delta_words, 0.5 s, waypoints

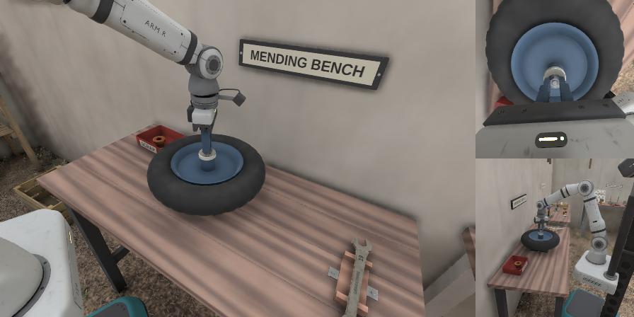R -73 337 537, 0 100 0, -5 0 -100, 18. Base. Camera 507, 2 58 82, 100 -4 0

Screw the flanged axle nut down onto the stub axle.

R right 0 cw 47 close 18 B500500500
